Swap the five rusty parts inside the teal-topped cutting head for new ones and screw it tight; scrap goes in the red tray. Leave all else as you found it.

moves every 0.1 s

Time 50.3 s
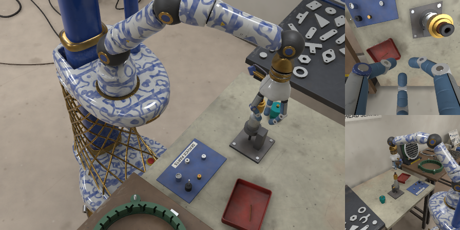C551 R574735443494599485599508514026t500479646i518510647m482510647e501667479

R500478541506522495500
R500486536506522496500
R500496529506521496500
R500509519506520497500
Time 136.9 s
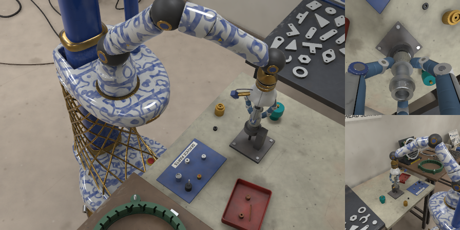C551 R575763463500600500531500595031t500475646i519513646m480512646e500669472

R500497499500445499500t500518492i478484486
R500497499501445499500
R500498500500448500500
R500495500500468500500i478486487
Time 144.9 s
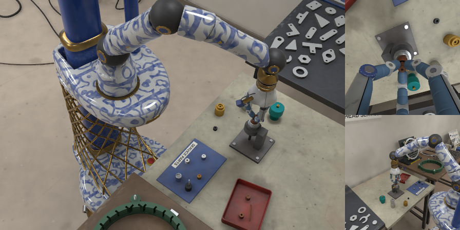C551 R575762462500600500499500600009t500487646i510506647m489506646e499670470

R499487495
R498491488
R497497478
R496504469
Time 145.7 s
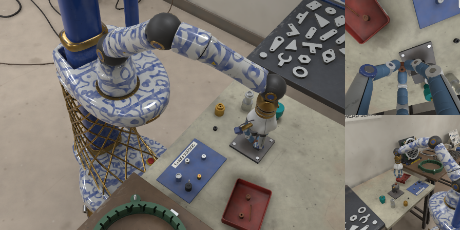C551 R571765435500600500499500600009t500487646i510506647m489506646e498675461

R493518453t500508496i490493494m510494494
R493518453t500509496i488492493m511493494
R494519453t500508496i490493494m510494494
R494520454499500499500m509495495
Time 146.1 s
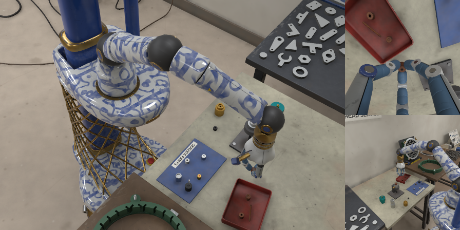C551 R568774414500600500499500600009t500487646i510506647m489506646e499685451

R494520457t500509496i489493494m510494494
R494519459t500510495i488492493m512493493
R495518465t500511494i487491491m513492492
R496517473
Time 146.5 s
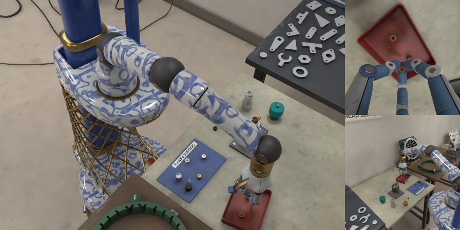C551 R566782398500600500499500600009t500487646i510505647m489506646e500698443

R498514482499501499500i487491492
R499512489t500507497i491494495m509495495
R499507495
hold
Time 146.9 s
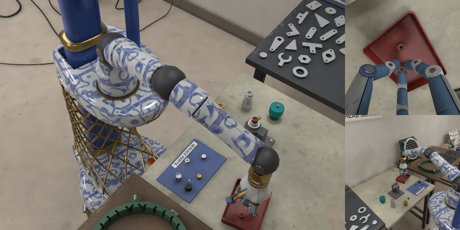C551 R565787394501600499500501600009t500487646i510505647m489506646e501703441

Rt500508496
hold
R500501500
R500507500
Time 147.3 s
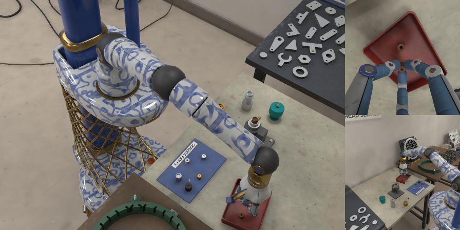C551 R565787394501600499500501600009t500487646i510505647m489506646e501703441

R500513500
R500516500
R500516500
R499513500
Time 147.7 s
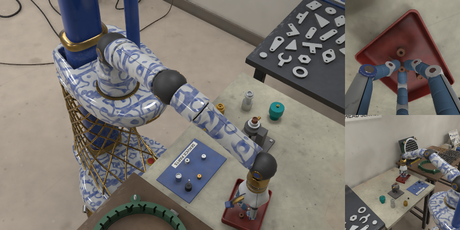C551 R565794393501600499500501600009t500487646i510505647m489506646e502706440

R499509500
R500505500
hold
hold
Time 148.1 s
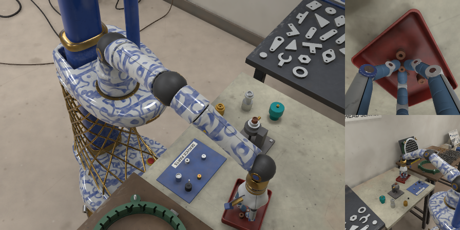C551 R565796393501600499500501600009t500487646i510505647m489506646e502708440

R500500500500499500500t500506497i493495496m506496496
Rt500502499i498498499m502499499
Rt500499500i501500500m500501500
Rt500499500i501501500m499501500
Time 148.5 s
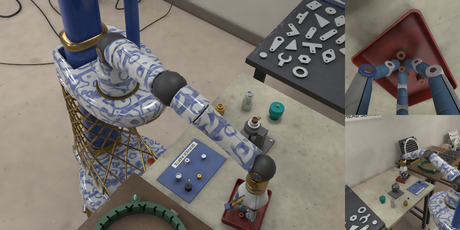C551 R565796393501600499499501600011t500486647i511506647m488507646e502708440

Rt500498500i501501500m498501500
R500498500t500498500i502501500m498501500
R500489500t500494499i506504499m495503500
R500478502t500493500i508505499m493504500
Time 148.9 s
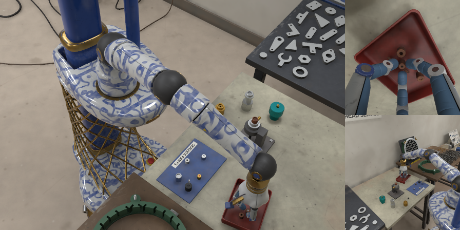C551 R565792394501600499499501600019t500481646i515508647m485509646e502707440

R501468508i507504500
R502463517
R504463530
R505466541
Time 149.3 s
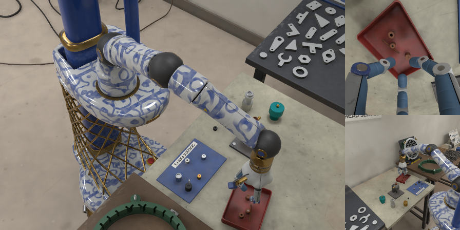C551 R566777403502600498499502600030t500477647i520511647m480511646e499694445

R507471547501500501500
R507476550
R507480552
R507482553
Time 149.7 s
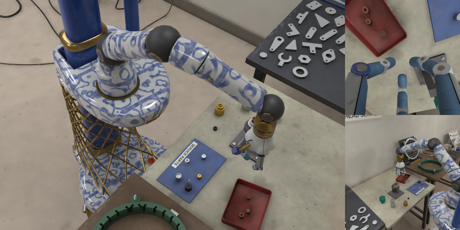C551 R569767425501600499499501600030t500477647i520511647m480511646e497680455

R508484554501500501500
R508485554
R507487552
R506489548
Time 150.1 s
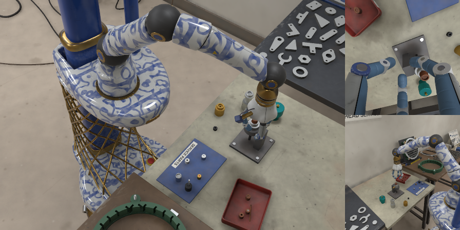C551 R573761449501600499499501600030t500477647i520511647m480511646e497672465

R506493541
R505498534501500501500
R503505523
R502511513
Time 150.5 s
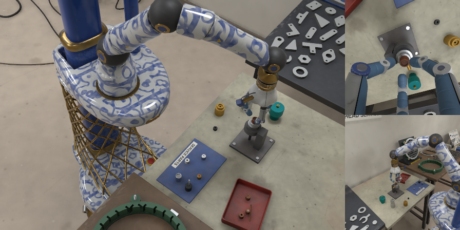C551 R575761462500600500500500600030t500477647i520511647m480511646e499669471

R501515506
R500515502
R499509500
hold
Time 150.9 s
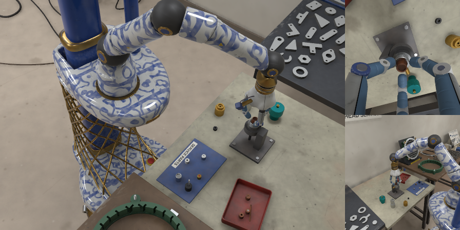C551 R575767463500600500500500600030t500477647i520511647m480511646e501671470

R500500499
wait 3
R500500500t500505500i495498500m504498500
hold
R500501499t500505500i495497500
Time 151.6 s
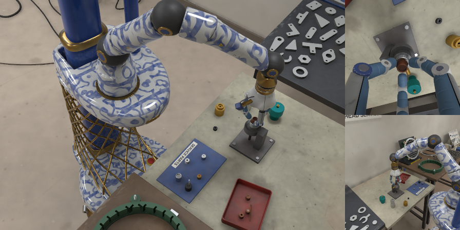C551 R575767462500600500500500600024t500481647i517510647m482510646e501671470

Rt500505500i495497500m504498500
Rt500505500i495497500m504498500
Rt500505500i499499499m504498500
Rt500500499m502499500
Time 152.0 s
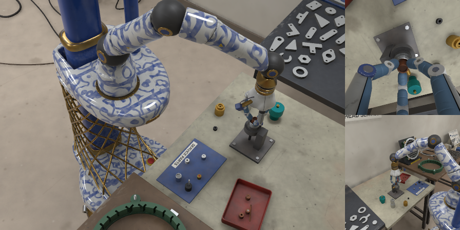C551 R575767462500600500500500600017t500485647i514508648m485509647e501671470

Rt500506497i491494495m507496496
Rt500510495i484491492m512493493
R500498500t500512495i484491492m513492493
R500491500m512493493
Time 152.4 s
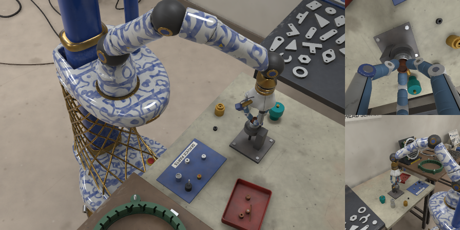C551 R575767462500600500500500600015t500485647i513508647m486508646e501671470

R500483500
R499481497500502500500
R498485492500505500500t500511494i486491492m514493492
R497493481500508500500t500513493i484490490m515492491
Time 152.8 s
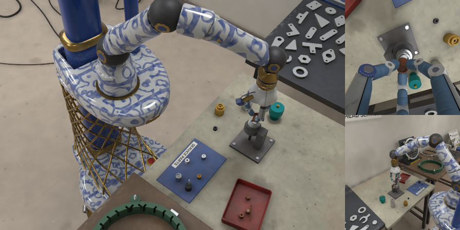C551 R574760461500600500502500600014t500486647i513508647m486508646e498669471

R495501470500509500500t500514492i482488489m517491490
R493508460500509500500t500515492i481488488m518490489
R491513453500510500500
R490516449500510500500
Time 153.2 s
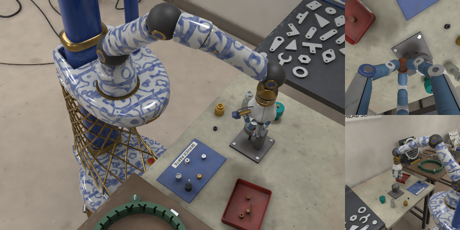C551 R571763444500600500517500598014t500486646i513508647m487508646e498672465

R491518449500509500500t500512494i484489490m515491491
R491519449500509500500t500510495i487491492m512493493
R491520450499510500500t500511494i485490491m514492492
R491520452499510500500t500513494i483489490m516491491
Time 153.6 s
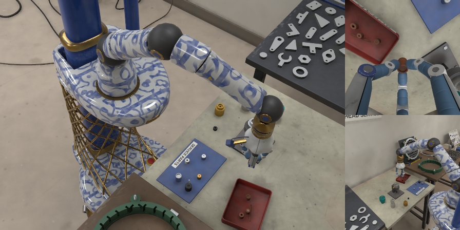C551 R567771422500600501531500595014t500486646i513508647m486508646e499681455

R491520454499510500500t500515492i481488488m518490489
R493520461500509499500
R494518469499509499500
R496516479499510500500
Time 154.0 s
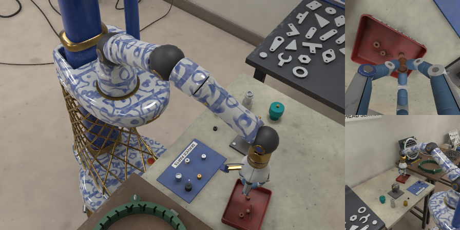C551 R564780404500600501545499589014t500486646i513508646m486508646e500691447

R498513488499509500500
R499508494499505500500t500512494i484490491m515491491
R500502499500502500500t500510495i487491493m512493493
hold
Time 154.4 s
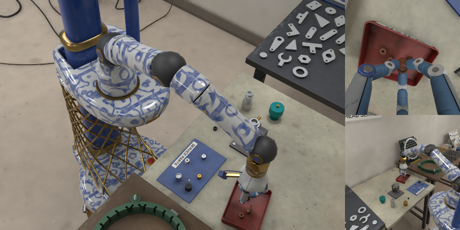C551 R563784401500600500553500585014t500486646i513508647m486508646e501695446

hold
R501507499500508500500
R502514498500514500500
R502517499500510500500
